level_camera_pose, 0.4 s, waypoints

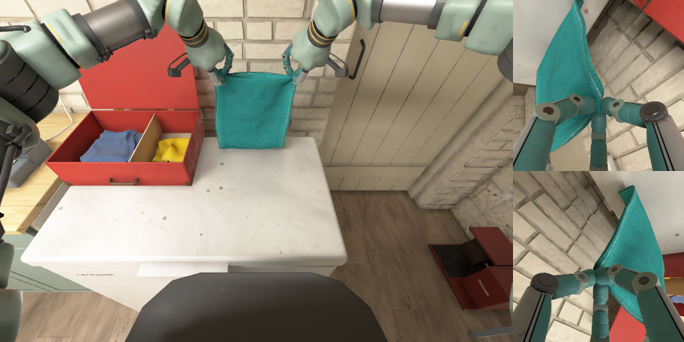R 103 275 601, -19 80 56, -91 7 -42, 2, tips 0 -9 143, 7 -2 141, -7 7 143. L -96 274 600, 19 80 57, -91 -7 41, 5, tips 0 11 143, 9 -5 143, -9 -5 144. Base. Head 0 48. Camera 600, 0 75 66, 100 0 0
R526569400481580556409507458002t500500500i500500500m500500500 L476569400519580557409493541005t500500500i500500500m500500500 B500500500 E500500

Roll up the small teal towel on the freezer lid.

R526575389480586546410502456013t500517489i477493484m522484481 L476575389520586546410498543013t500482489i475514480m525514480
